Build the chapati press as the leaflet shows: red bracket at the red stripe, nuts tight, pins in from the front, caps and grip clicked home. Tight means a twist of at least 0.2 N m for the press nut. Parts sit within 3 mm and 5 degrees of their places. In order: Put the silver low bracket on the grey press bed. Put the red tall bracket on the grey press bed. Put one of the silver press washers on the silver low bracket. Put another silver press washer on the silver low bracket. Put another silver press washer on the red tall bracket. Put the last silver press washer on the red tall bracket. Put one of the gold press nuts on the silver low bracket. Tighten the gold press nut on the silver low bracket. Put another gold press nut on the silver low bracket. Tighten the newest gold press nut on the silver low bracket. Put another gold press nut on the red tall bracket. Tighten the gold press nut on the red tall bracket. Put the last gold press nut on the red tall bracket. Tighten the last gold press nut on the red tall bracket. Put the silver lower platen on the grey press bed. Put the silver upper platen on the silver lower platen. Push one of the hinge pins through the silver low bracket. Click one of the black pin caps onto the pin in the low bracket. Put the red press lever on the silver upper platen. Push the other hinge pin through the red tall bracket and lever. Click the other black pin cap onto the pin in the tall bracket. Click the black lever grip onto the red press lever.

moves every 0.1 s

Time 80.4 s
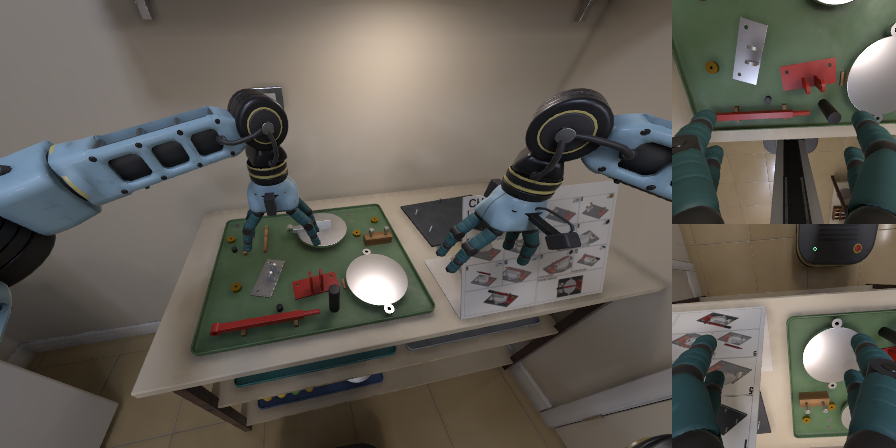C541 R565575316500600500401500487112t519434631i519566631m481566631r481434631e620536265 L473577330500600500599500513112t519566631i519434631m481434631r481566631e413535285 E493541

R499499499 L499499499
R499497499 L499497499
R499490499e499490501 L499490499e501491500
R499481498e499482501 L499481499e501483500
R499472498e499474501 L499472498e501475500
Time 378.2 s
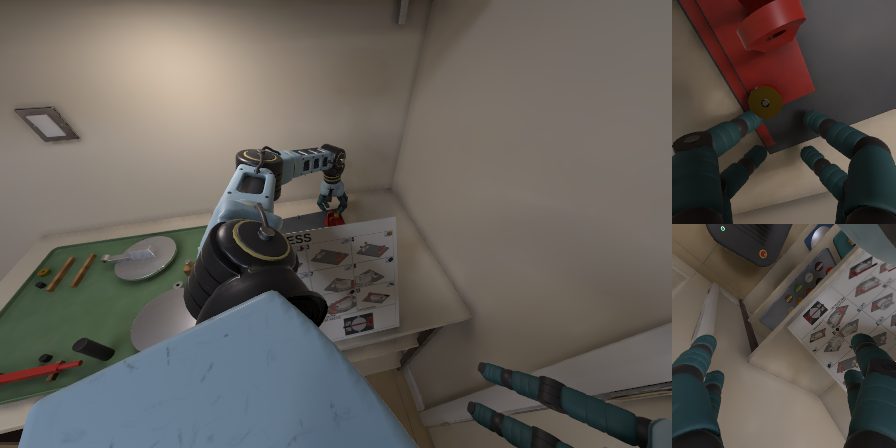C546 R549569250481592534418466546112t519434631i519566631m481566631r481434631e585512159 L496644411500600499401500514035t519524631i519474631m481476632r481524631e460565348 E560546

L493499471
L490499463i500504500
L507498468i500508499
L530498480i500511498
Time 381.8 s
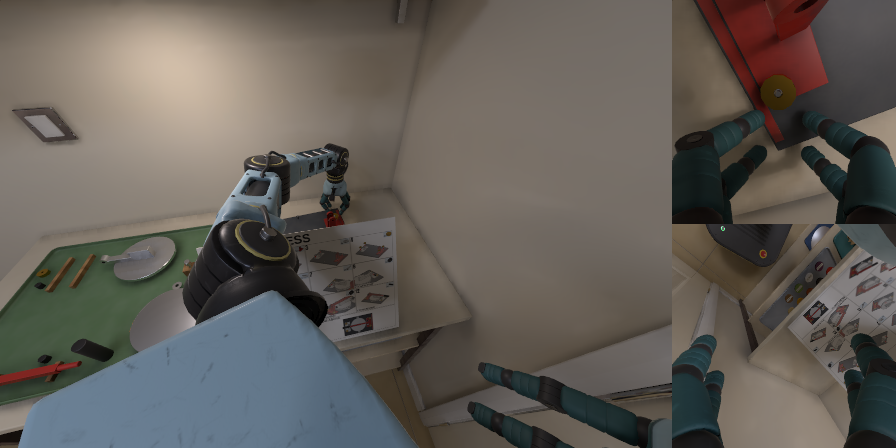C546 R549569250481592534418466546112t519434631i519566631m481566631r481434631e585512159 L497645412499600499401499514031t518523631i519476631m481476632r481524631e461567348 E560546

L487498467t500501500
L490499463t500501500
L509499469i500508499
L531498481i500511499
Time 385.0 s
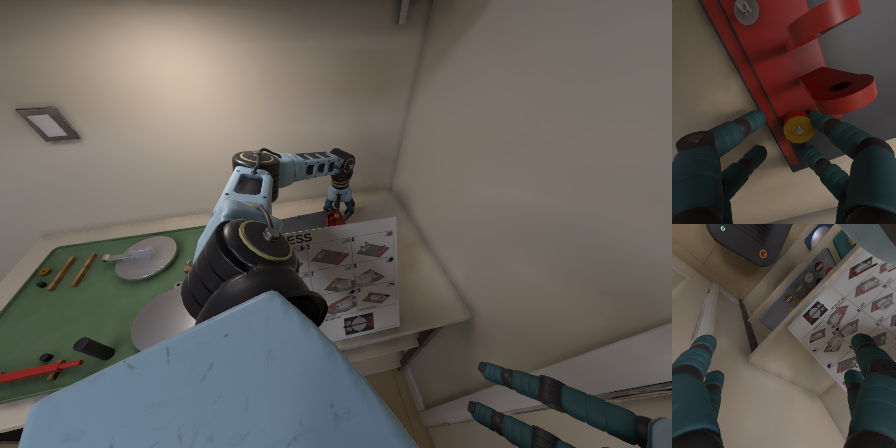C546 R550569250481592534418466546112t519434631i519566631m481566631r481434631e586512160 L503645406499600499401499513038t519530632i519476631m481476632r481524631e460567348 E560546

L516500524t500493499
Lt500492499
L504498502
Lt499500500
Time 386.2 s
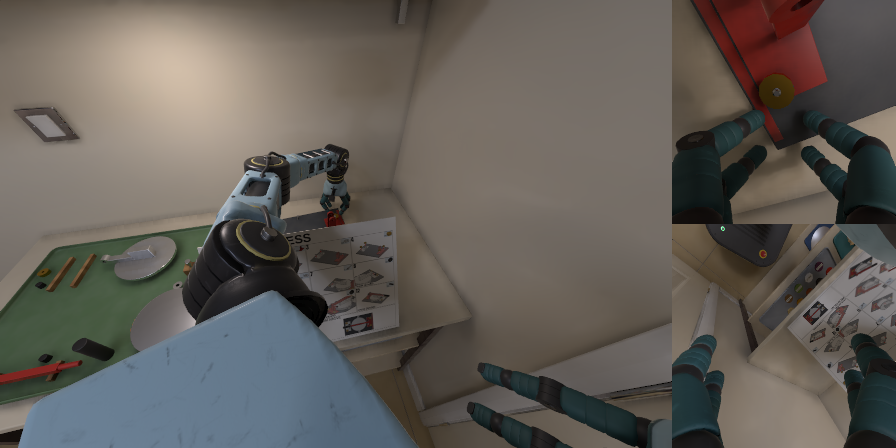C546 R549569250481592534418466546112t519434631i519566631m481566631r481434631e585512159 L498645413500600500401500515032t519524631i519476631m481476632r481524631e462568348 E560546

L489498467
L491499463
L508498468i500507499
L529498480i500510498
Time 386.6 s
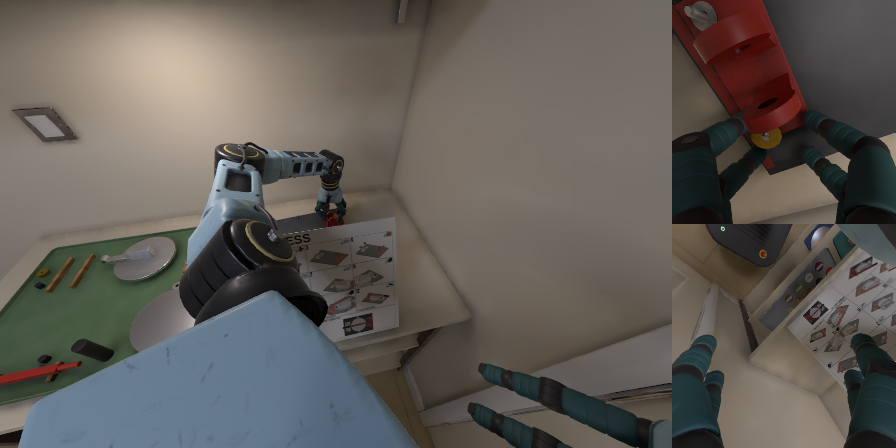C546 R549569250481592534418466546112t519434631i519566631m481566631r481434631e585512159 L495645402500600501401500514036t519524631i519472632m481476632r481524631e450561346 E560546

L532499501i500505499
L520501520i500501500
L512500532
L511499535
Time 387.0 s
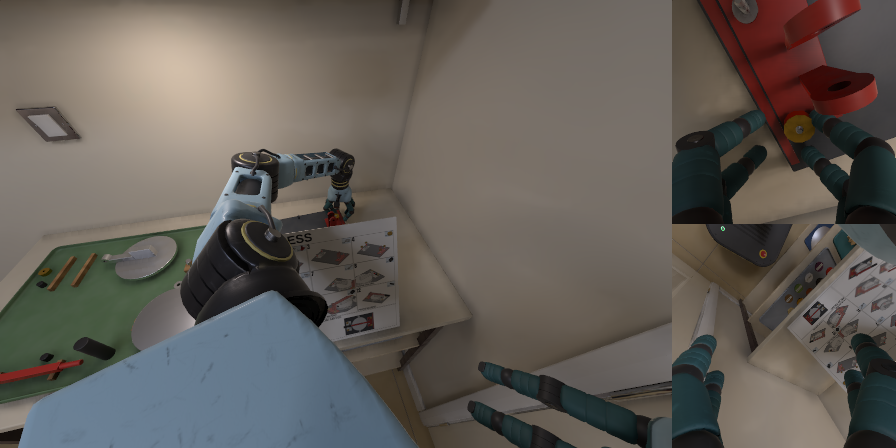C546 R550569250481592534418466546112t519434631i519566631m481566631r481434631e586512160 L503645406500600500401500515038t520530632i519476631m481476632r481524631e460567348 E560546

L493500527t499493499
L470500514t499492499
L467498495t500497500
L479497478t500501500
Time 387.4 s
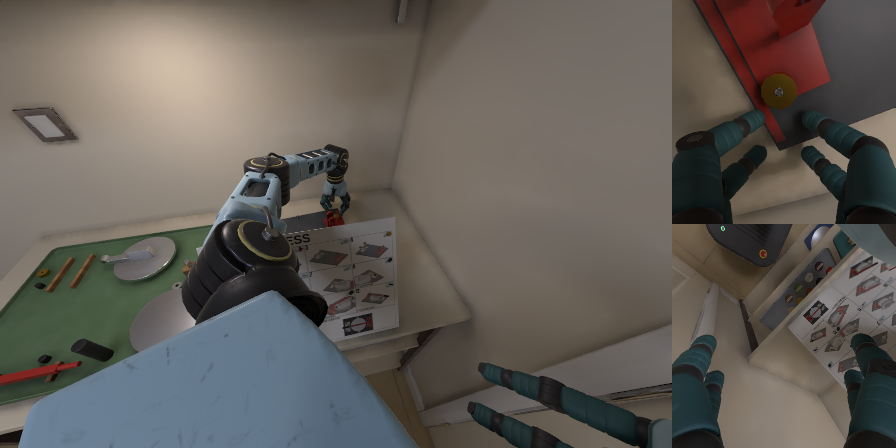C546 R549569250481592534418466546112t519434631i519566631m481566631r481434631e585512159 L497645412500600500401500515031t518523631i519476631m481476632r481524631e461568347 E560546

L487497467t500501500
L490499464t500501500
L508499469i500507499
L530499481i500510498
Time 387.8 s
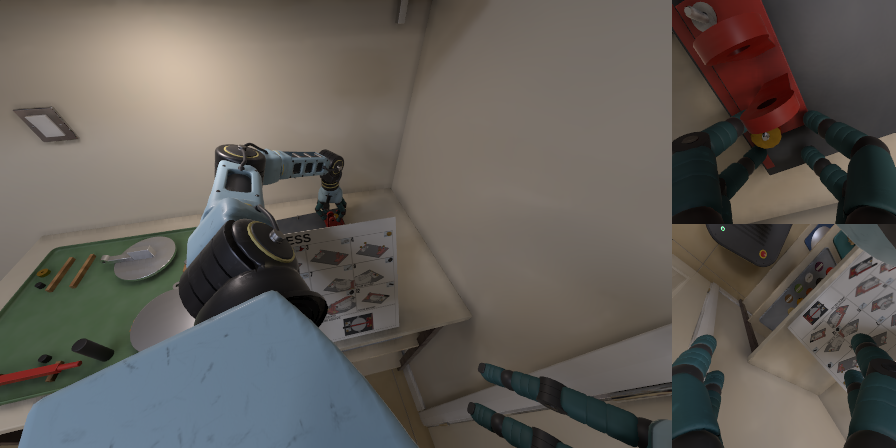C546 R549569250481592534418466546112t519434631i519566631m481566631r481434631e585512159 L495645403500600501401500515036t519524631i519472632m481476632r481524631e451561346 E560546

L532499501
L519500520i500501500
L511500532
L510499535
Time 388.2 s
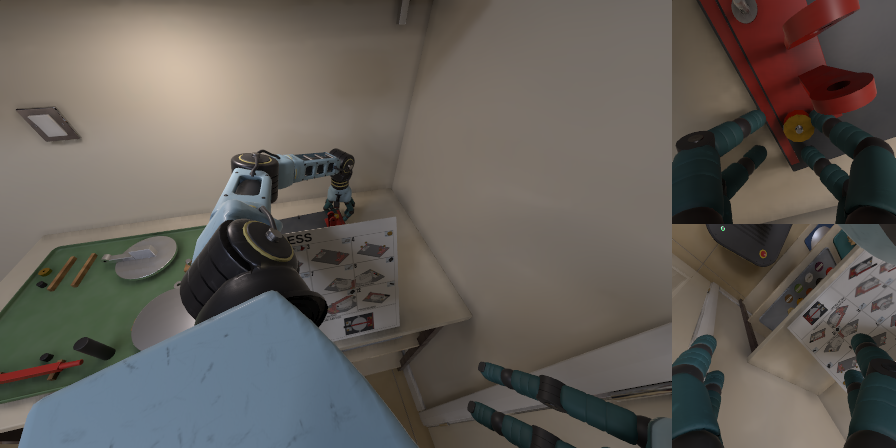C546 R550569250481592534418466546112t519434631i519566631m481566631r481434631e586512160 L503645407500600500401500515038t519530632i519476631m481476632r481524631e460568348 E560546

L493500526t499494499
L471500514t499493499
L467498495t500498500
L479497478
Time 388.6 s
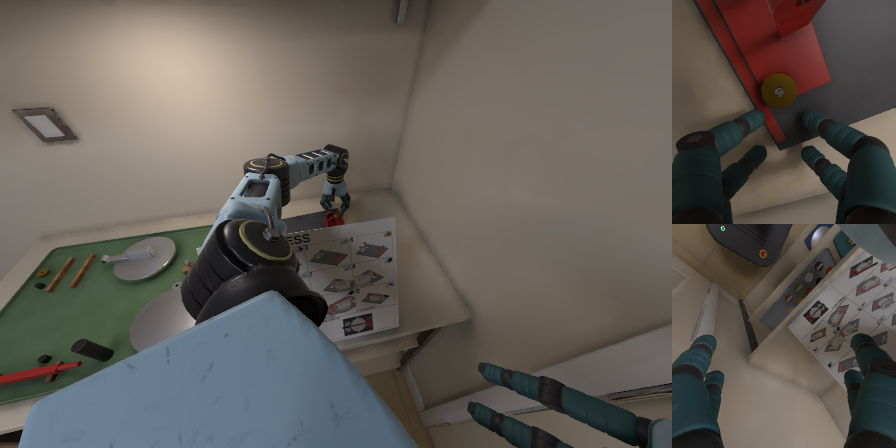C546 R549569250481592534418466546112t519434631i519566631m481566631r481434631e585512159 L497645412500600500401500515032t518523631i519476631m481476632r481524631e461569347 E560546

L487497467t500501500
L490499464
L508500469i500507499
L530499481i500510498
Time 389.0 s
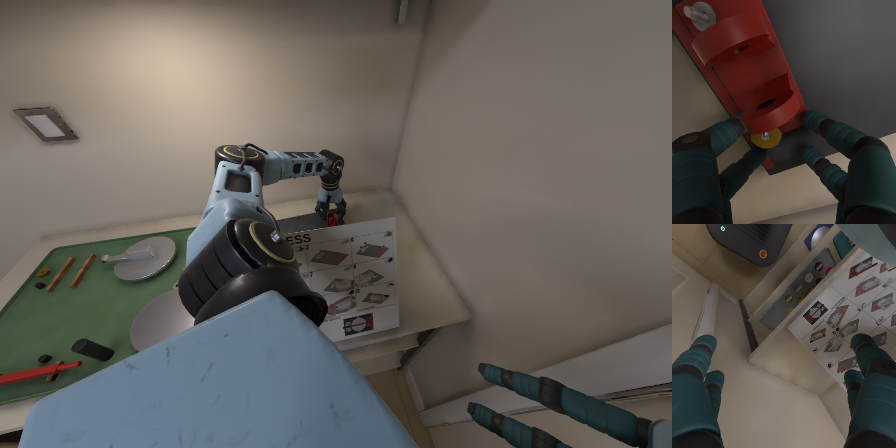C546 R549569250481592534418466546112t519434631i519566631m481566631r481434631e585512159 L495645402500600501401500515036t518524631i519472632m481476632r481524631e451562346 E560546

L532499501
L520499520i500501500
L511500532
L510499535
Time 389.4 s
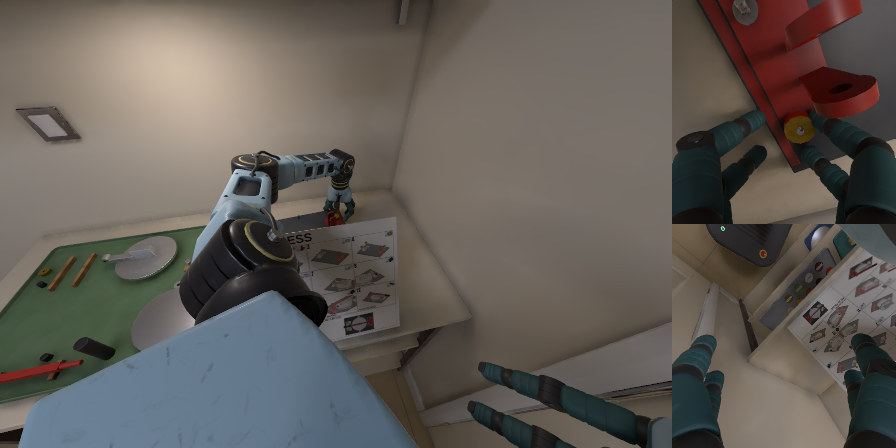C546 R550569250481592534418466546112t519434631i519566631m481566631r481434631e586512160 L503645406500600500401500514039t520531632i519476631m481476632r481524631e460568348 E560546

L493500528t499492499
L471500514t500492499
L467498495t500498500
L479497478
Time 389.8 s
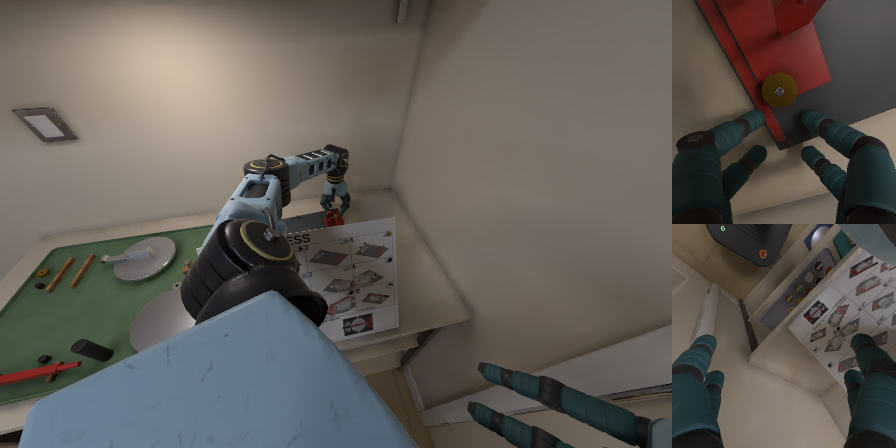C546 R549569250481592534418466546112t519434631i519566631m481566631r481434631e585512159 L497646412500600500401500515031t519523631i519476631m481476632r481524631e461569347 E560546

L487497467t500501500
L490499463
L508499469i500507499
L530499481i500510498
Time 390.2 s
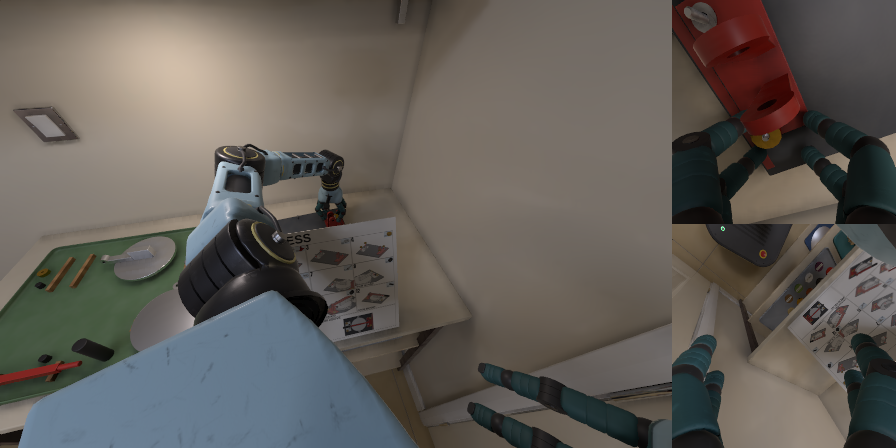C546 R549569250481592534418466546112t519434631i519566631m481566631r481434631e585512159 L495645402500600501401500515036t519524631i519472632m481476632r481524631e451562346 E560546

L532499502i500505499
L519500520i500501499
L511500532
L510499535i500499500
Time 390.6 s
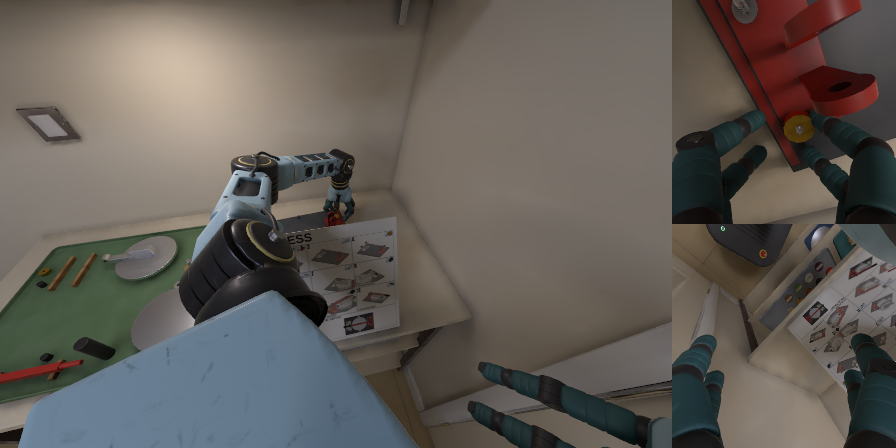C546 R550569250481592534418466546112t519434631i519566631m481566631r481434631e586512160 L503645406500600500401500515038t520531632i519476631m481476632r481524631e460569348 E560546

L493499527t499493499
L471500514t499492499
L467498495t500498499
L479497478
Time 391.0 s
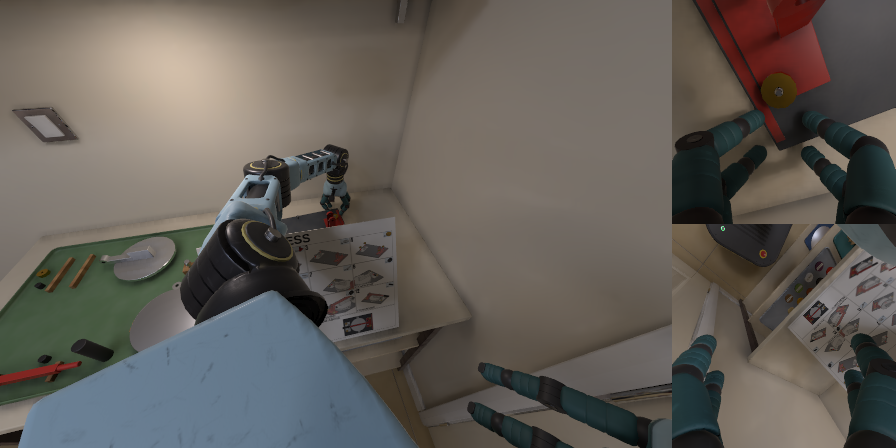C546 R549569250481592534418466546112t519434631i519566631m481566631r481434631e585512159 L497646412500600500401500515031t518523631i519476631m481476632r481524631e461570347 E560546

L487497467t500501500
L488499466499499500500
L498500483499493501500i500507499
L512499503499485500500i500511498
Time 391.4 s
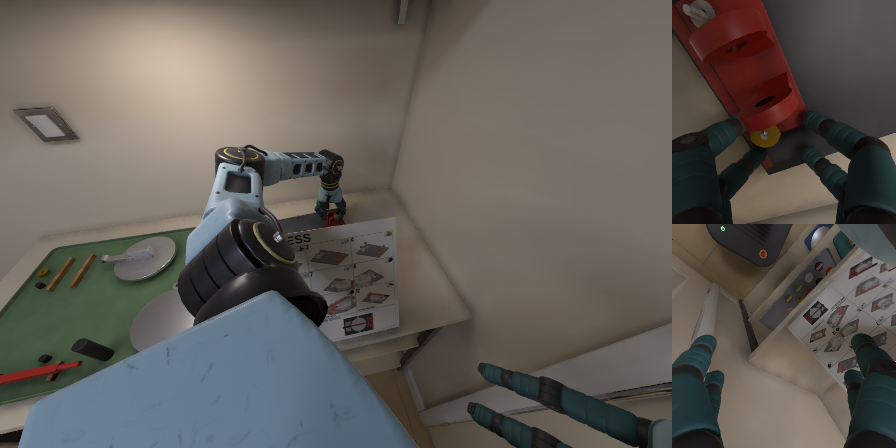C546 R549569250481592534418466546112t519434631i519566631m481566631r481434631e585512159 L495645403500600501401500513038t518524631i519470632m481476632r481524631e451563346 E560546

L516499512499479500500i500510498
L510500510500476500500
L502500503500476500500i500506499
L497499499501477500500i500500501
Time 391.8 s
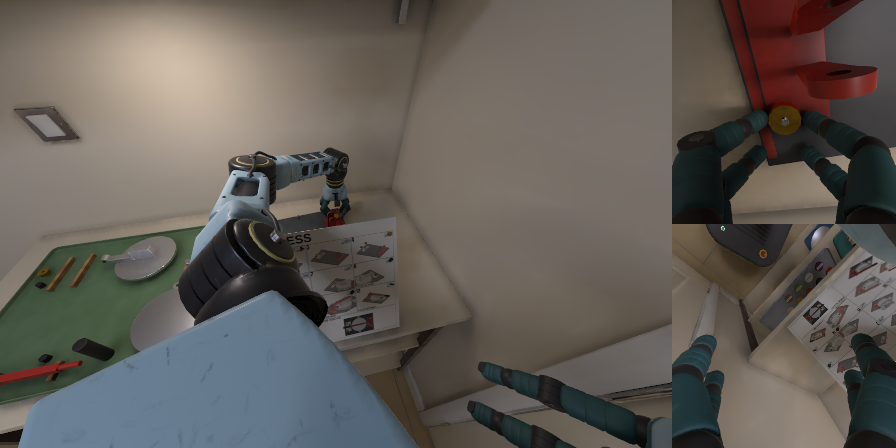C546 R550569250481592534418466546112t519434631i519566631m481566631r481434631e585512159 L499646407500600500401500487029t518524631i519479630m481476632r481524631e456567346 E560546

L496498497501484500500i500497501
L497498498500491500500
hold
hold
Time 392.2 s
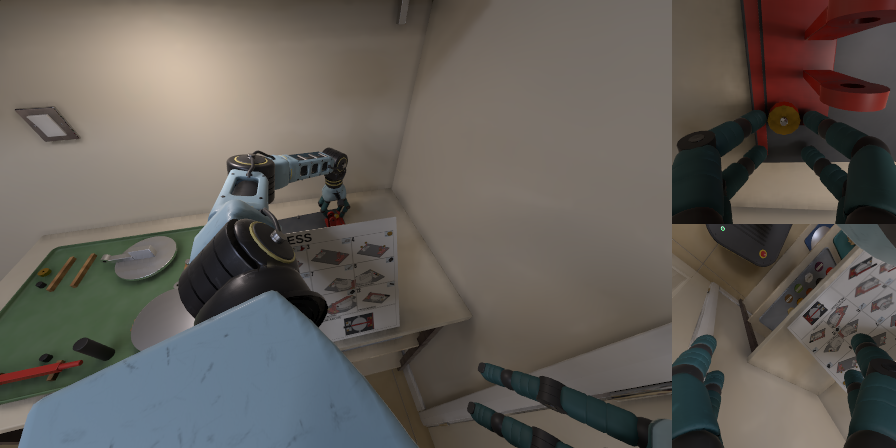C546 R550569250481592534418466546112t519434631i519566631m481566631r481434631e586512160 L498645407500600500404500473031t518524631i519477631m481476632r481524631e456567347 E560546

Li500499500
L500499498
Lt500496500i500505500m500506499r500495500
Li500505500
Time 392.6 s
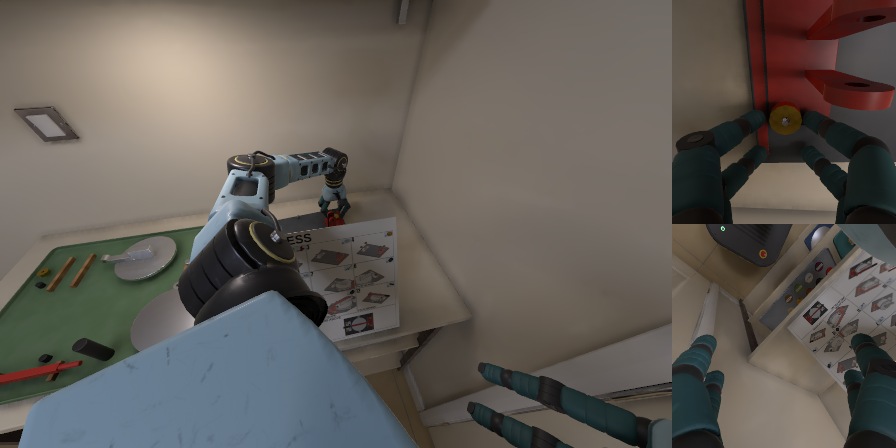C546 R549569250481592534418466546112t519434631i519566631m481566631r481434631e586512159 L498645407500600500404500473031t518523631i519477631m481477631r481524631e456567347 E560546

Lt500496500m500506500r500495500
Lt500496500i500505500m500505500r500495500
Lt500501500i500505500m500505500r500495500
Lt500501500i500501500m500505500r500495500
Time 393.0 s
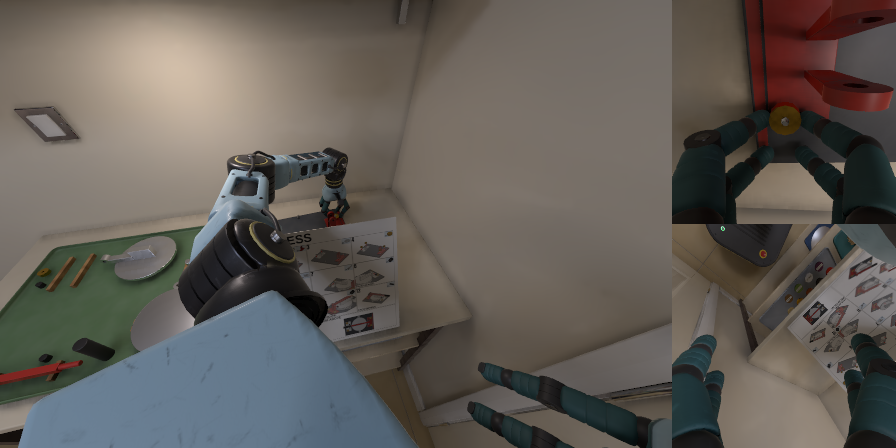C546 R550569250481592534418466546112t519434631i519566631m481566631r481434631e586512159 L498645407500600500404500473023t518520631i519481631m481484631r481517631e456567347 E560546

Li500499500m500505500r500495500
Lm500505500r500495500
Lm500505500r500495500
Lm500505500r500495500
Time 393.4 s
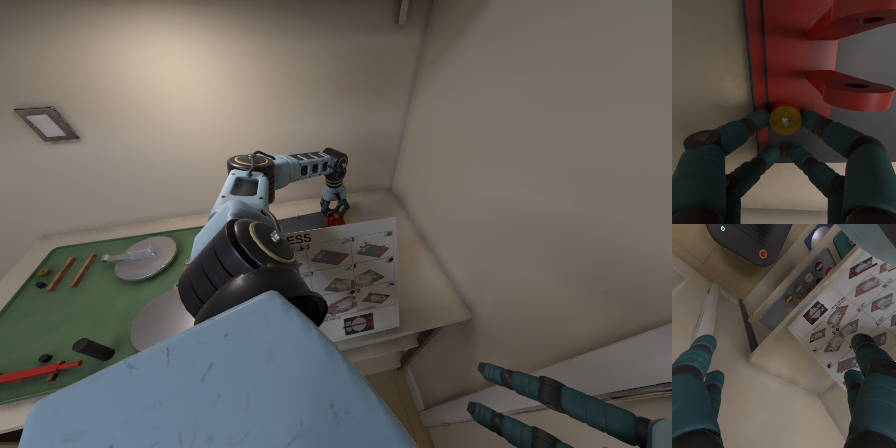C546 R550569250481592534418466546112t519434631i519566631m481566631r481434631e586512159 L498645407500600500404500473025t518522631i519481631m481489631r481512631e456567347 E560546

Lm500505500r500495500
Lm500505500r500495500
Lr500495500
Lt500488496i500518493m500515492r500485492
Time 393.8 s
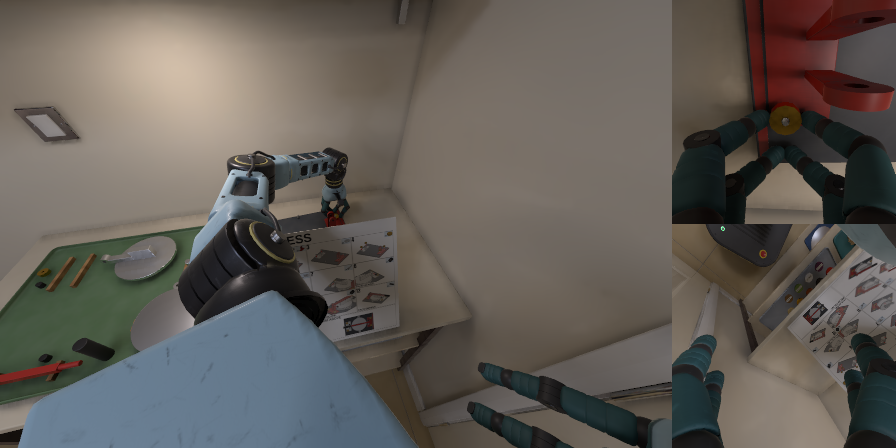C546 R550569250481592534418466546112t519434631i519566631m481566631r481434631e586512159 L498645407500600500404500473025t518522631i519480631m481493632r481507631e456567347 E560546

Lt500477490i500534482m500530479r500470479
Lt500469484i500543470m500540465r500461466
Li500542471m500538467
Lt500472485r500463468
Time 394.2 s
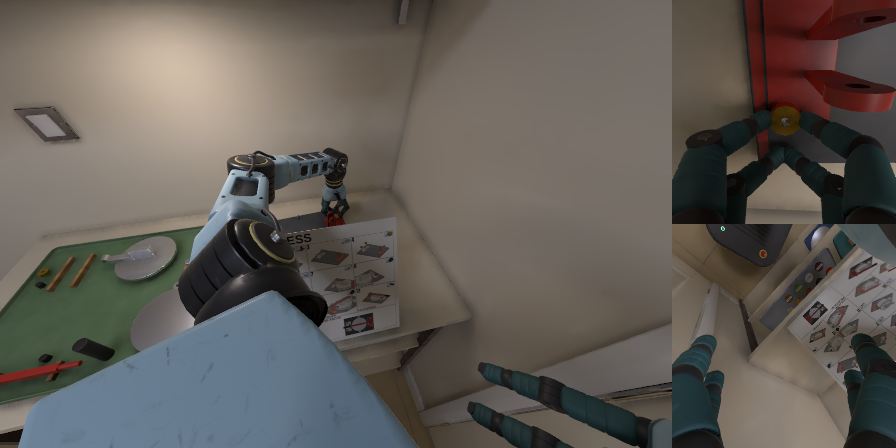C546 R550569250481592534418466546112t519434631i519566631m481566631r481434631e586512159 L498645407500600500404500473018t518518630i519484630m481496630r481505630e456567347 E560546

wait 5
L500497499
hold
hold
L501498499500506500500
L502498499500512500500
L503498499500517500500
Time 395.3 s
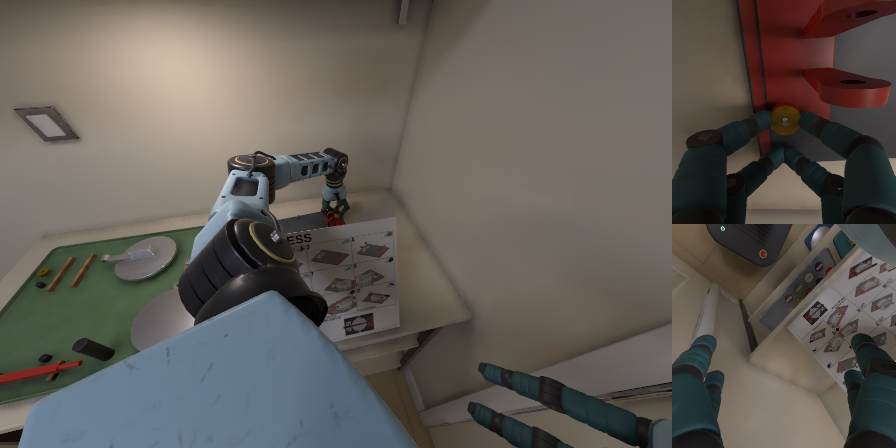C546 R550569250481592534418466546112t519434631i519566631m481566631r481434631e586512159 L499645407500600500402500480018t519518630i519484630m481496630r481505630e456567347 E560546

L503498499500518500500
L503498499500518500500
L503498499500518500500
L503497499500518500500
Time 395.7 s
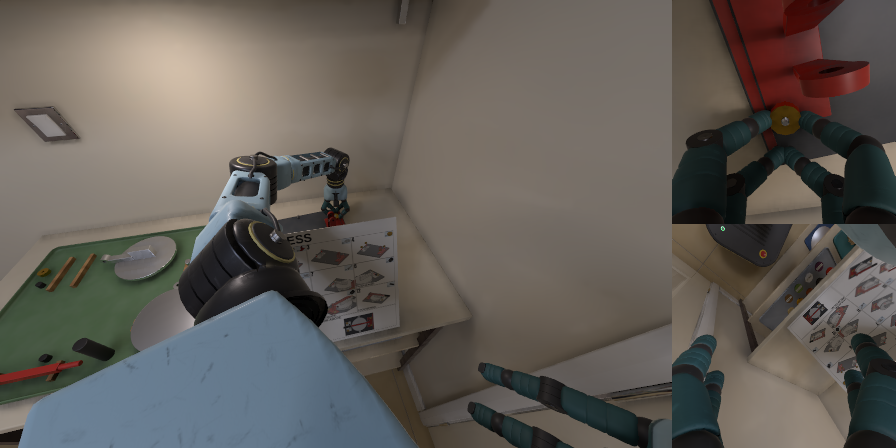C546 R550569250481592534418466546112t519434631i519566631m481566631r481434631e586512159 L500645407500600500400500501018t519518630i519484630m481496630r481505630e457568347 E560546

L503497498500519500500
L503498498500519500500
L503498498500519500500
L503497498500518500500
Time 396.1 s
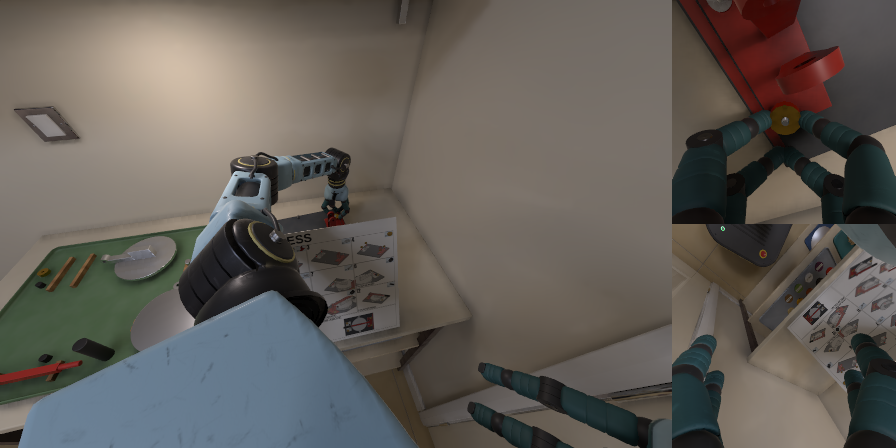C546 R550569250481592534418466546112t519434631i519566631m481566631r481434631e586512159 L501645407500600500402500522019t519518630i519484630m481496630r481505630e458568347 E560546

L503497498500518500500
L503498498500519500500
L503498498500518500500
L503498498501515500500
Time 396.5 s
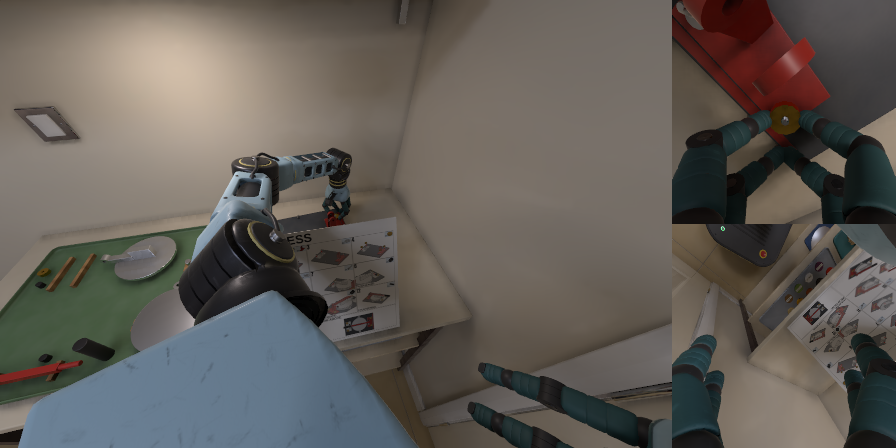C546 R550569250481592534418466546112t519434631i519566631m481566631r481434631e586512159 L502645406500600500409500541019t519518630i519484631m481496630r481505630e458568347 E560546

L502498498501511500500
L502498498500508500500
L501498498500507500500
L501498498500507500500
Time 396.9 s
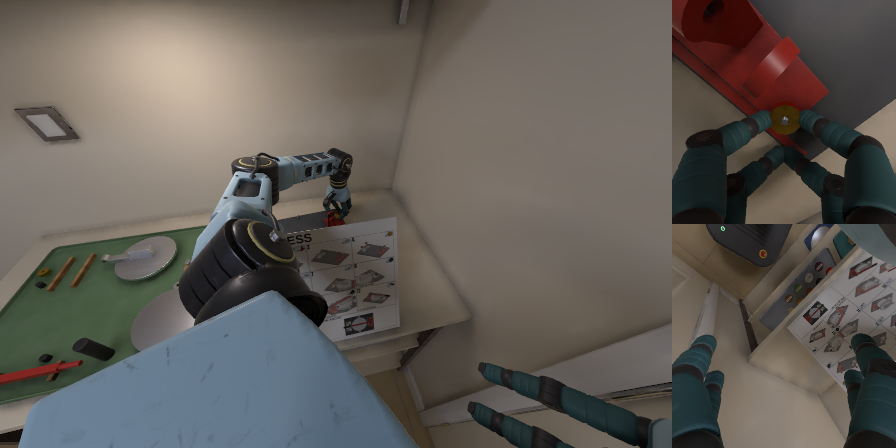C546 R550569250481592534418466546112t519434631i519566631m481566631r481434631e586512159 L502645406500600500413500549019t520518630i519484631m481496630r481505630e458568347 E560546

L501498498500507500500
L501498498500507500500
L502498498500507500500i501542470
L502498498500507500500
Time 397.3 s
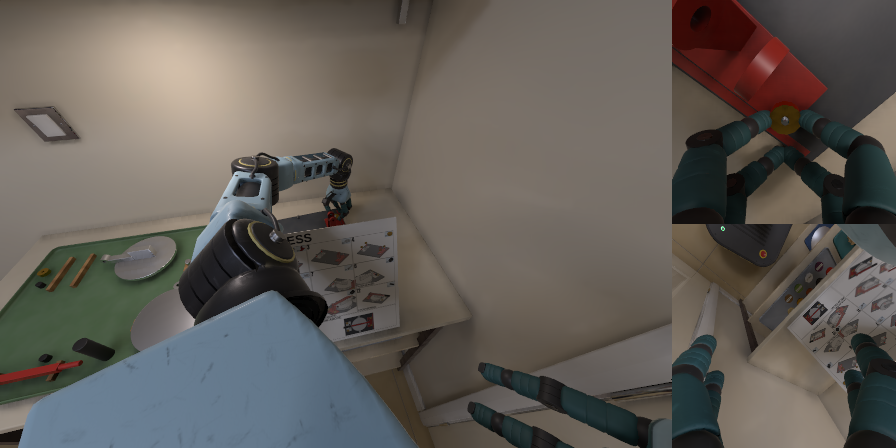C546 R550569250481592534418466546112t519434631i519566631m481566631r481434631e586512159 L502645406500600500417500555019t520518630i519484630m481496630r481505630e458568347 E560546

L502498498500507500500i501542470
L501498498500507500500i501542470
L501498498500507500500i502542470
L501498498500507500500i502542470
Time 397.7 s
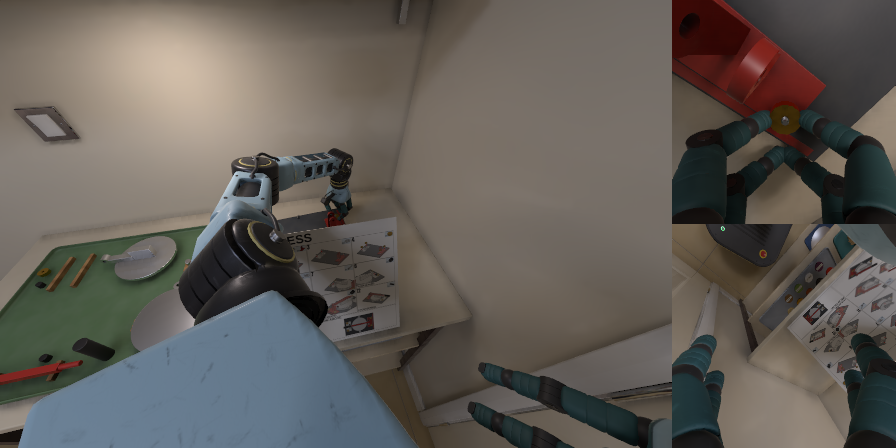C546 R550569250481592534418466546112t519434631i519566631m481566631r481434631e586512159 L503645406501600500421500561019t520518630i519484631m481496630r481505630e458568347 E560546

L501498498500507500500i502542470
L500499499500498500500i502542470
Li502542470
Li502542470
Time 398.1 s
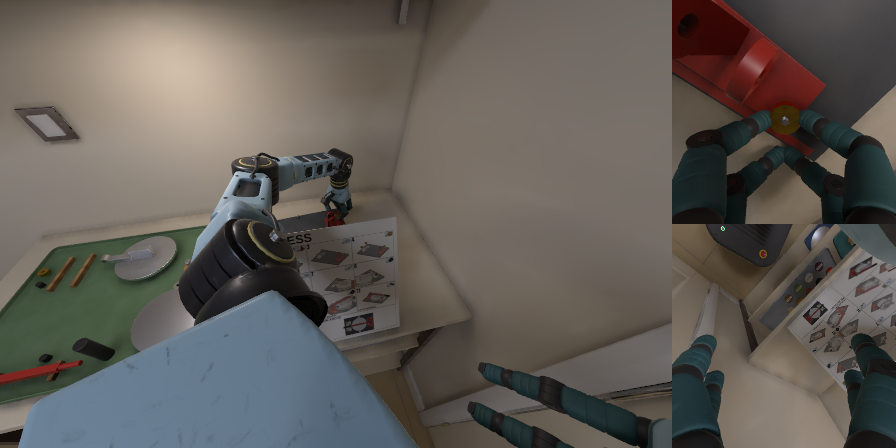C546 R550569250481592534418466546112t519434631i519566631m481566631r481434631e586512159 L503646406501600500420500560019t520518630i519484630m481496630r481505630e458568347 E560546

Li502542470
Li502542470
Lt499485494i501524488m500522486r500478486
Lt501500500i500501500m500501500r500501500
Lt500502500i500498500m500498500r500502500
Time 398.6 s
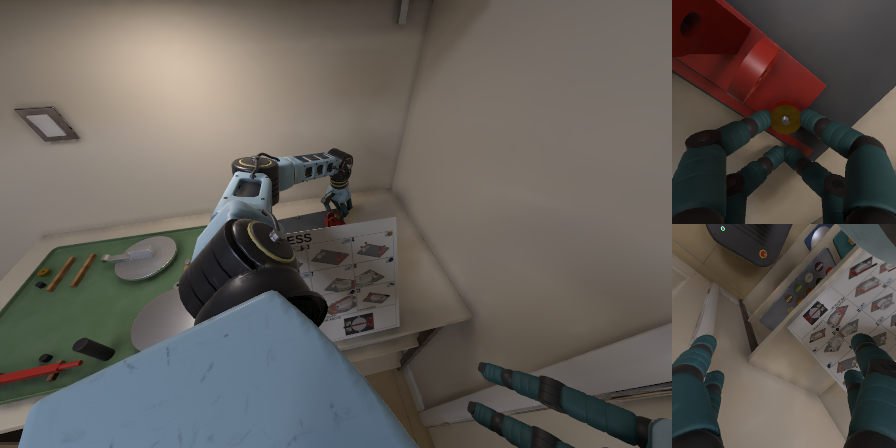C546 R550569250481592534418466546112t519434631i519566631m481566631r481434631e586512159 L503645406501600500420500560021t520520630i519483631m481495631r481507631e458568347 E560546

Lt500504500i500496500m500496500r500504500
Lt499507500i500492500m500487500r500512500
L499499498t499509500i500492500m500483500r500515500
Lt499505501i500496500r500514500
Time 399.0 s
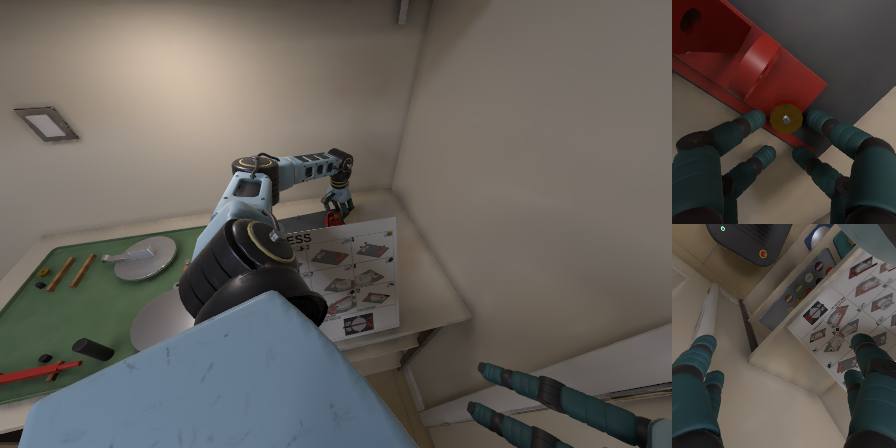C546 R549569250481592534418466546112t519434631i519566631m481566631r481434631e586512159 L503645406501600500420500560037t519528630i519475631m481482631r481518631e458568347 E560546

Lt499499501
Lt499495501r500504500
hold
Lt500498500
hold
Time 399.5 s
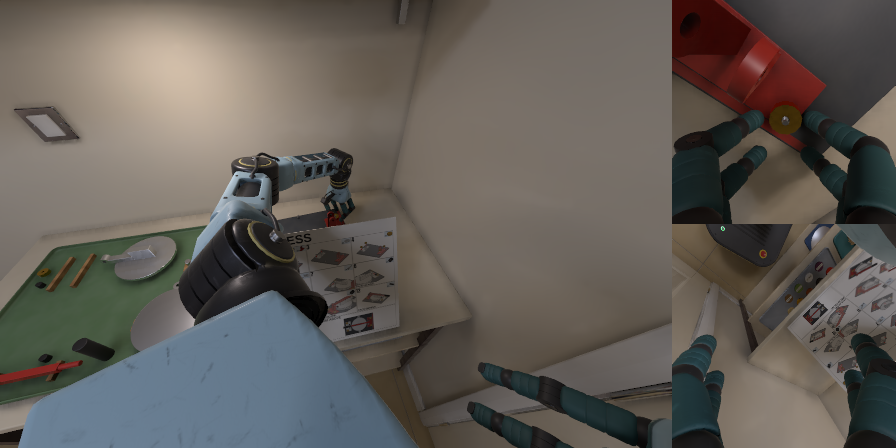C546 R550569250481592534418466546112t519434631i519566631m481566631r481434631e586512159 L502645406500600500420500560033t518524631i519475631m481476631r481524631e458568347 E560546

hold
L499483499i500501500
L499466500
L498449500
L494442498500498500500
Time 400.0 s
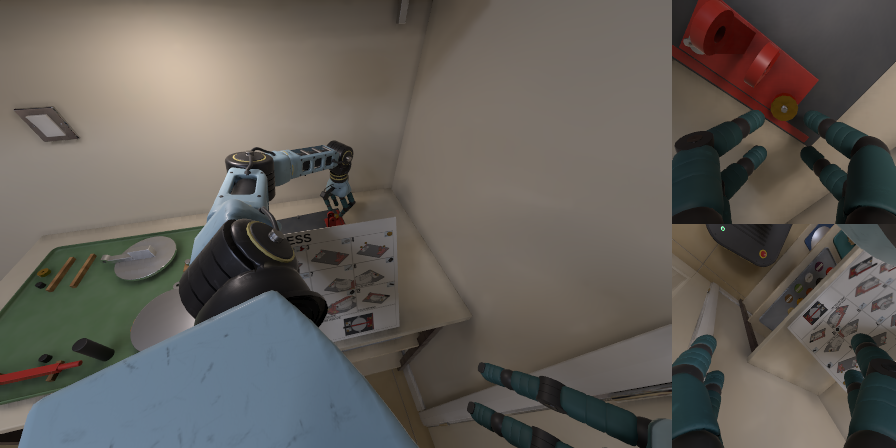C546 R549569250481592534418466546112t519434631i519566631m481566631r481434631e586512159 L502637406500600500420500560033t519524631i519476631m481476631r481524631e456565347 E560546

L484441496500495500500
L473444494500491500500
L463448492499488500500
L456452490499486500500
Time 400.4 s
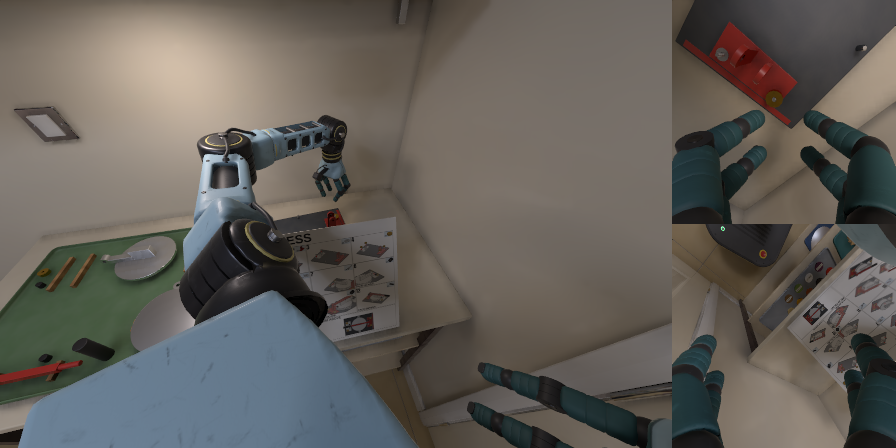C546 R549569250481592534418466546112t519434631i519566631m481566631r481434631e586512159 L495618405501600501415500553032t519524631i519476631m481476631r481524631e447554345 E560546

L450458489499484500500
L446466488499482500500
L442477488499481500500
L439489487499480500500e474470474
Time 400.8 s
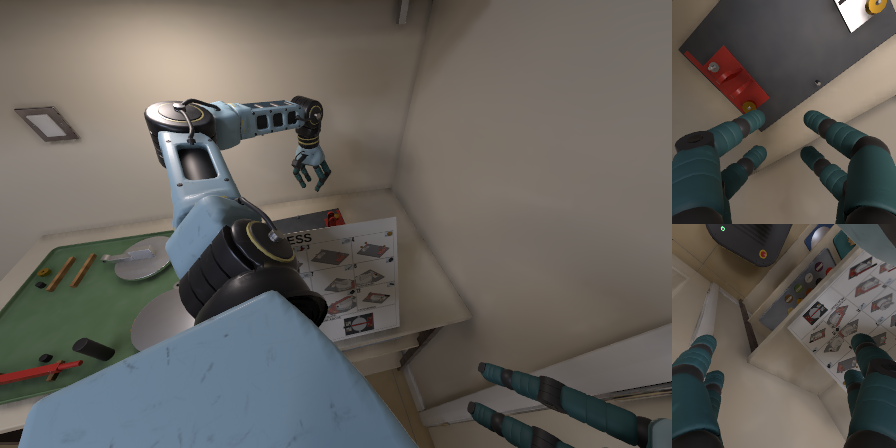C546 R550569250481592534418466546112t519434631i519566631m481566631r481434631e586512159 L478607402500600501407500536032t519524631i519476631m481476631r481524631e437539338 E560546

L439503487499480501500
L440515487499480501500
L443526488499481501500
L447530489500482500500
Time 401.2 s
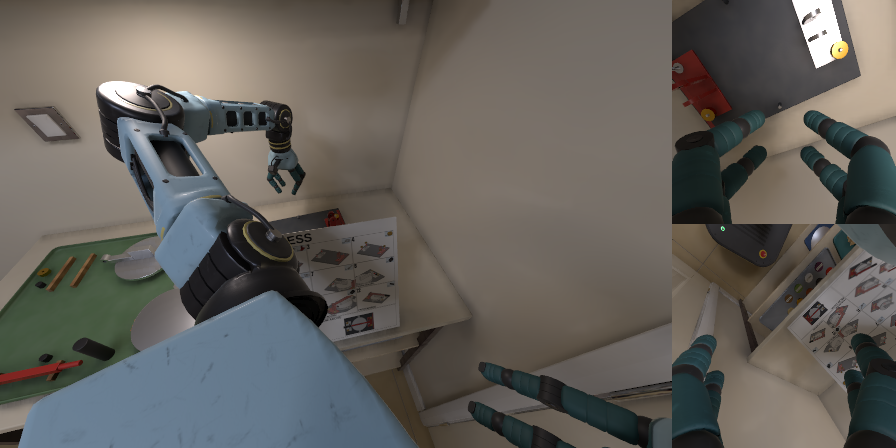C546 R550569250481592534418466546112t519434631i519566631m481566631r481434631e586512160 L459610398500600500401500514032t519524631i519476631m481476631r481524631e430533330 E560546

L463523491500488500500
L480512494
L493502497500498501500
hold
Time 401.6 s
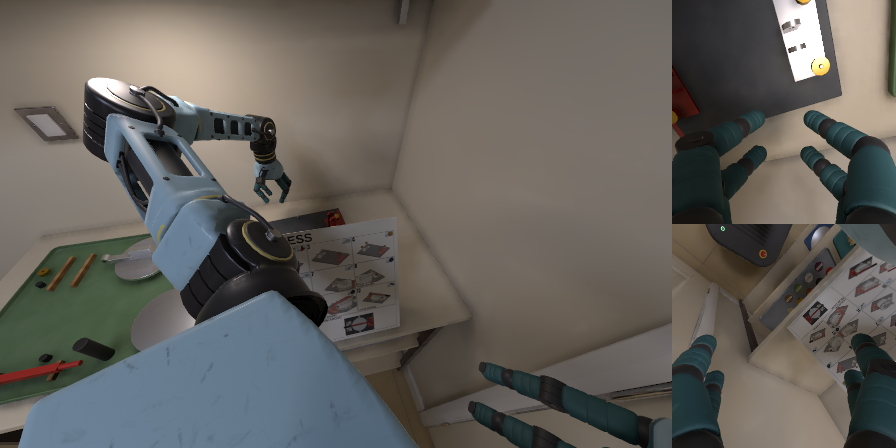C546 R550569250481592534418466546112t519434631i519566631m481566631r481434631e586512159 L449616396500600500400500503032t519524631i519476631m481476631r481524631e429532328 E560546

hold
hold
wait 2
L500500499
hold
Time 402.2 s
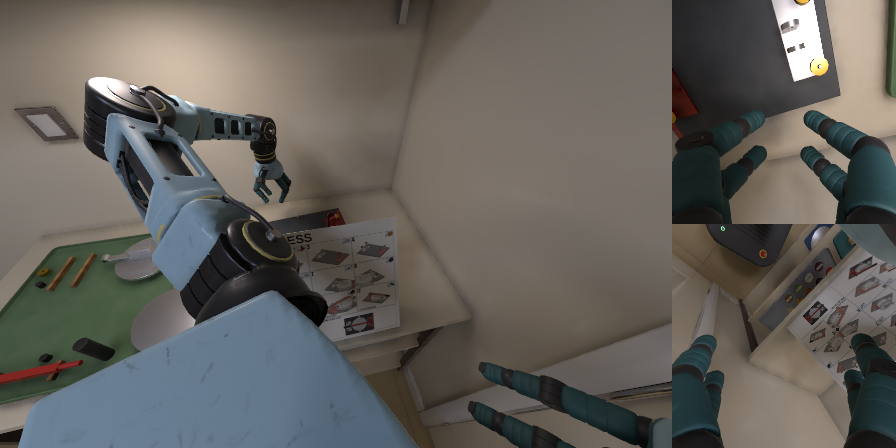C546 R550569250481592534418466546112t519434631i519566631m481566631r481434631e586512159 L449616396499600500400499503032t519524631i519476631m481476631r481524631e429532328 E560546

hold
hold
hold
B497501500
B492502500
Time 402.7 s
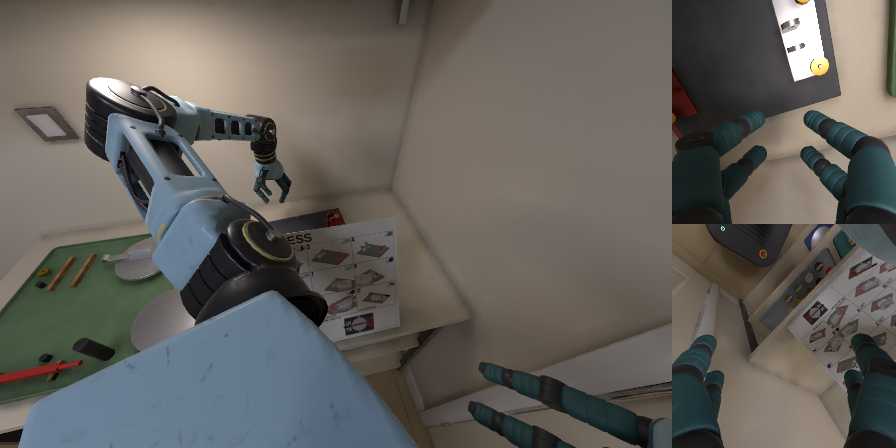C546 R550569250481592534418466546112t519434631i519566631m481566631r481434631e586512159 L449616396499600500400499503032t519524631i519476631m481476631r481524631e428532328 E560546

B485504500
B478506500
B472508500
B466509500
